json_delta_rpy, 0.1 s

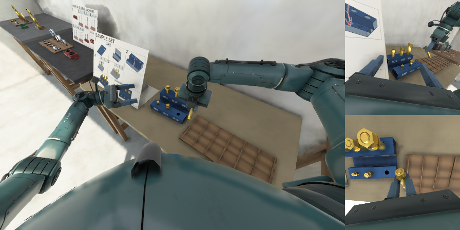R 444 -149 120, 18 -8 -98, -51 -86 -2, 15. L 571 105 130, 15 -99 -6, -99 -15 0, 98. Base. Head -9 52. Camera 104 -11 524, 61 -9 -78, -15 -99 0

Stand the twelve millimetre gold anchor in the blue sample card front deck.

{"right": {"position": {"x": 2.9, "y": 4.7, "z": 1.2}, "rotation": {"roll": -2.1, "pitch": -3.6, "yaw": 1.1}, "grip": 0.09}}
